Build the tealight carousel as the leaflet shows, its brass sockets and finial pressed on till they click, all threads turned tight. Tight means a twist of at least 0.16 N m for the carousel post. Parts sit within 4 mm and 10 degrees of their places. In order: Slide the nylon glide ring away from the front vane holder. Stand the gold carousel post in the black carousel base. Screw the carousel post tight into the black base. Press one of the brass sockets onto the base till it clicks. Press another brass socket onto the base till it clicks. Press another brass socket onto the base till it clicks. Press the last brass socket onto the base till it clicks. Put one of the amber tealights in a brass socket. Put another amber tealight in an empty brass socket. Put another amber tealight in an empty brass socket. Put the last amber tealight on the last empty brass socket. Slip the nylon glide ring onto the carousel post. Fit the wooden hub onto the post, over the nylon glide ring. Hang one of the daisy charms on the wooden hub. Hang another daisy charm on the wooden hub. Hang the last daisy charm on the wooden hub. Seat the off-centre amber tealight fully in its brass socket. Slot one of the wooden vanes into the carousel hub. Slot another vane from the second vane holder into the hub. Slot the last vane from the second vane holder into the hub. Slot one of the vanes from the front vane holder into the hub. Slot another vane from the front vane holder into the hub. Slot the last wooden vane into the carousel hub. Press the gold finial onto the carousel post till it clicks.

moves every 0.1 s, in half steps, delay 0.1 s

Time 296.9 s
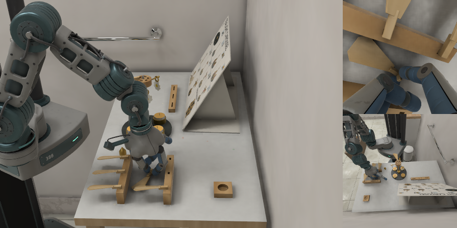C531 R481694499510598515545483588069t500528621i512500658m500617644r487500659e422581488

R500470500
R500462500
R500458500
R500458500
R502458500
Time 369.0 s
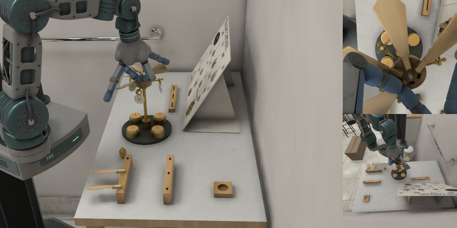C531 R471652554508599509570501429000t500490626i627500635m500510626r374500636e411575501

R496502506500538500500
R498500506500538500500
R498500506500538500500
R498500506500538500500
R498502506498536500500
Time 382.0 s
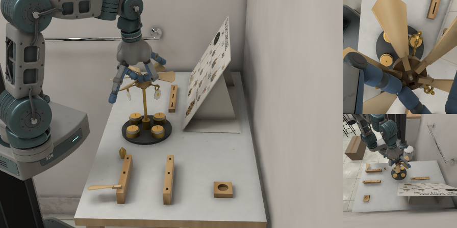C531 R471653553506600508579500439000t500490626i626500635m500510626r377500638e413575502

R496502504500536500500e492506504
R496500504500536500500
R496500504500536500500
R496502504500536500500
R496502506500536500500
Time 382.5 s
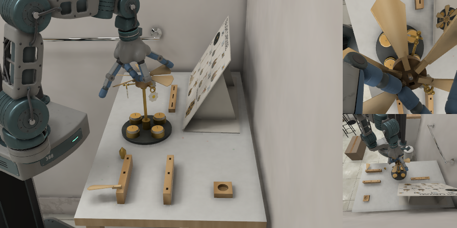C531 R470653555508600505554500416000t500490626i626500635m500510626r377500638e412576503

R496502506500536500500
R498502506500534500500
R498502506498532500500
R498502504498526500500
R498502502500518500500
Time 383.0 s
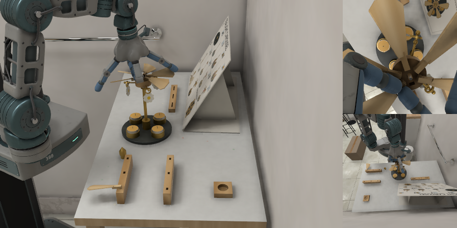C531 R469653556509600502525500403000t500490626i626500635m500510626r377500638e413576505

hold
R500502500
hold
hold
Rt500504496m500493493r498500499
Rt500500499m500500499r499500500
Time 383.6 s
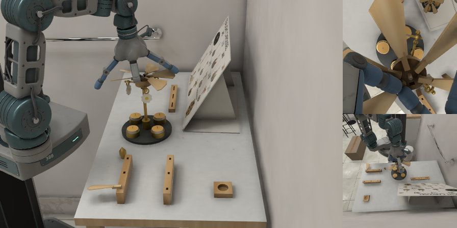C531 R469653556509600502517500401000t500490626i626500635m500510626r377500638e413576505

R500500500t500498500m500502500r501500501
Rt500495500m500505500r502500501
Rt500493501i499500501m500507501
Rt500492502m500506501r499500500
Rt500493503i498500502m500504501r499500500
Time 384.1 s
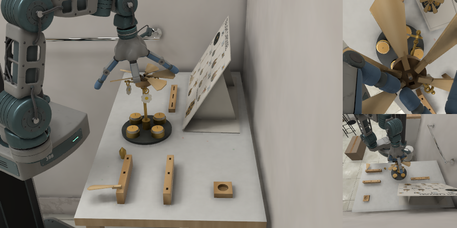C531 R469653556509600502517500401008t500487625i626500636m500513625r377500638e413576505

Rt500495504m500502502
R500492502498500504500m500501501
R500472502496500512500i498500502
R504462490496502514500t500499502i499500501
R507468470498502510500t500502499
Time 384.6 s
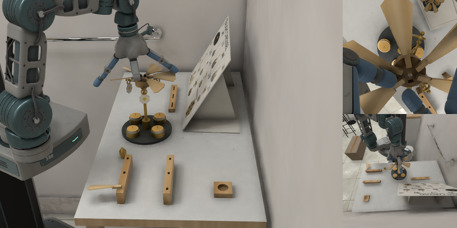C531 R469650556506600501517500401018t500480628i624500637m500517627r376500638e414576506

R507484440500504506500
R506498412500506502500
R500516396500506494500
R494530392500508484500t500501500
R486542396500508482500
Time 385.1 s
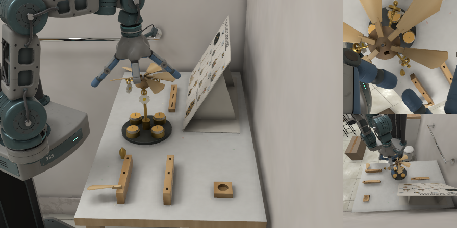C531 R470647539503600500513500401016t500482628i624500638m500517627r376500638e409575499

R482552402500508486500
R482560406500508490500
R482564410500508494500
R480564410500508496500
R480564410500508498500
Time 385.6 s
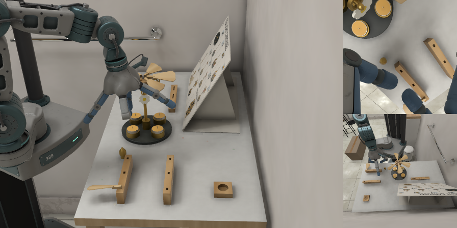C531 R467661514514599500506499400016t500483628i624500638m500517627r376500638e393574490

R482562408500508498500
R484560406498508496500
R486558404498508496500
R488554402500508496500
R492546410500506498500
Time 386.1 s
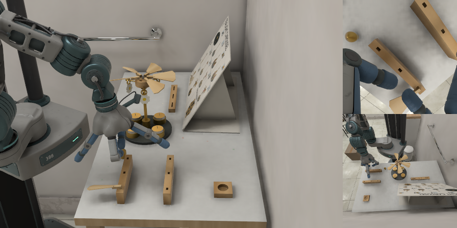C531 R462678489516599499499499400016t500483628i624500638m500517627r376500638e391574488

R493534428500506498500
R497520454
R498508480
hold
R500500500
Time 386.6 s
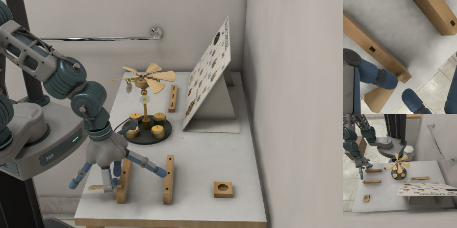C531 R461686473517598499495500400016t500483628i624500638m500517627r376500638e395576484

hold
R500502500
R500514500
R500528500
R502528498e514512494
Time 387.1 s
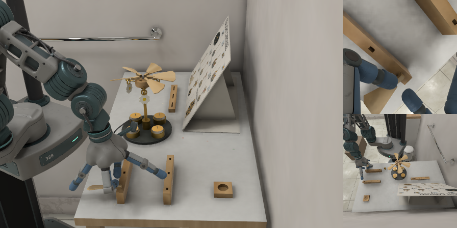C531 R461688473517598499495500400016t500483628i624500638m500517627r376500638e395576484

R502520500
R498516500
R500516500
hold
R500504500
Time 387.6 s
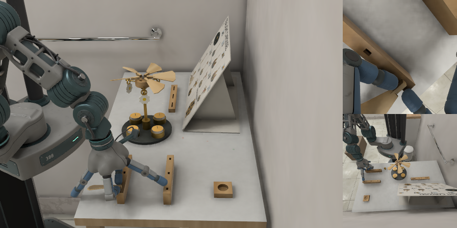C531 R461693473517598499495500400015t500483627i624500638m500517627r376500638e399578483

Rt500499501m500500501
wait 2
Rt500504501m500496501
hold
Rt500504501m500496501
Rt500504501m500496501
Rt500504501m500496501
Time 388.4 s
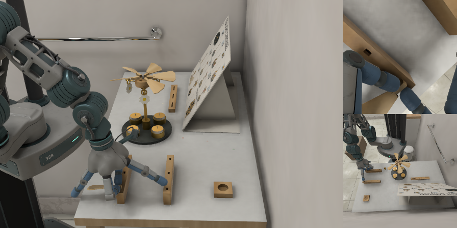C531 R461693473518598499495500400007t500487626i624500638m500513626r376500638e399578483

Rt500501499i499500501m500498498
Rt500504495i496500503m500492492r503500502
Rt500508491i494500505m500486485r506500505
Rt500509491i493500505m500485485r507500506
Rt500509492i493500505r507500505
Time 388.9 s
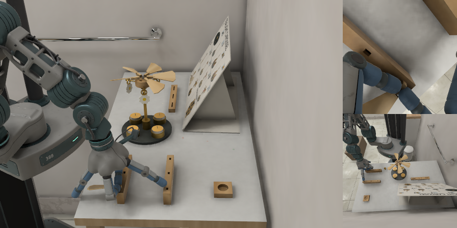C531 R461693473517598499495500400001t500490625i621500640m500510625r379500641e399578483

Ri493500505m500486487r507500505
Ri494500504r507500505
Ri494500504r507500505
Rt500509493i508500494r491500493
Ri513500490r487500490
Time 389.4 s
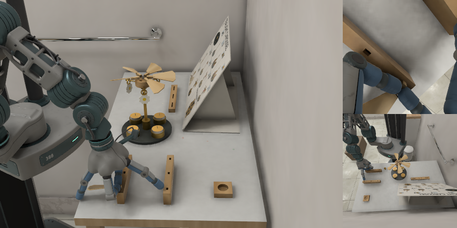C531 R461693473517598499495500400001t500490625i612500647m500510625r388500648e399578483

Rr487500489
Ri509500493r491500492
hold
Rr497500496
hold
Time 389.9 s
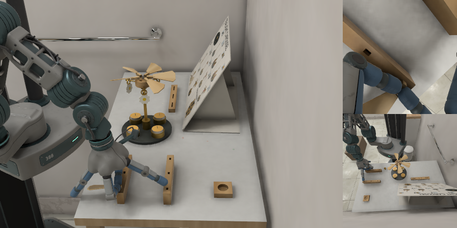C531 R461693473517598499495500400001t500490625i626500636m500510625r374500637e399578483

hold
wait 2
R500482502
R502460506500496500500
R506442522498486500500
R511434540498476502500
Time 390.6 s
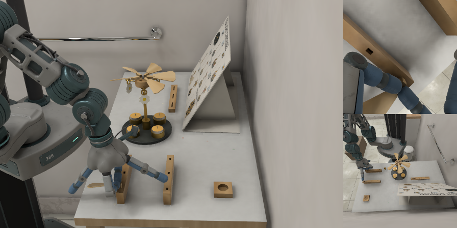C531 R461689473517598499496500400000t500490626i626500636m500510626r373500635e396577484

R515428554498468504500
R515424558498466506500
R515424562496464506500
R515426562496462506500
R515430564498462504500
